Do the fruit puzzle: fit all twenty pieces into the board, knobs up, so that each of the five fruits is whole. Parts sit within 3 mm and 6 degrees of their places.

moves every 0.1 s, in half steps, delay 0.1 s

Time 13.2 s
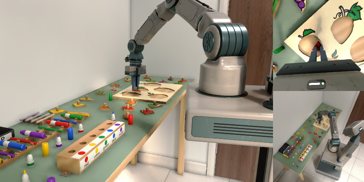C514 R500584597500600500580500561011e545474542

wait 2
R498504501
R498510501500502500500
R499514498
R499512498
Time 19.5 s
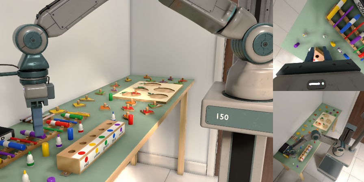C514 R439567403500600500455500589030e505465441

R501500502 B496500556
B497500551
B498500545
R498500501 B498500538
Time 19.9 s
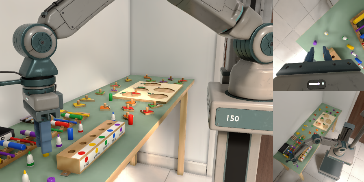C514 R450567381500600500442500581030e510465429

B498500531
B499500524
B499500517
R499500502500502500500 B500500511
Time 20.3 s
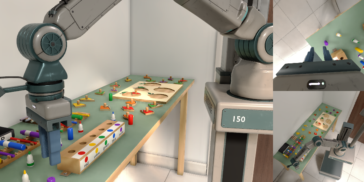C514 R458567369500600500435500576030e514465421

B499500504
B495500499
B488500496
B479500493
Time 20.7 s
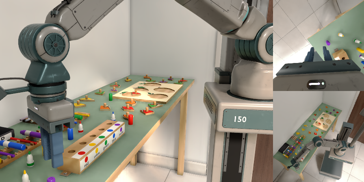C514 R459567370500600500435500576030e515465423

B471500490
B464500488
B457500486
B450501484
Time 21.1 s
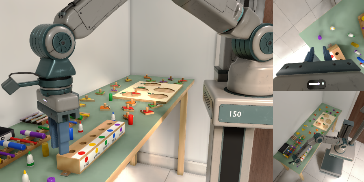C514 R458567388500600500437500577030e515465438

B444501482
B439501482
B435501483
B431501481
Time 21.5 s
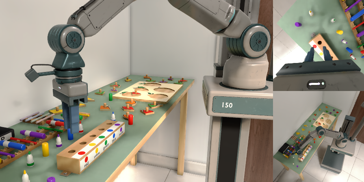C514 R458567414500600500440500580030e517465459

B428502479
B425502479
B423502479
B423501481
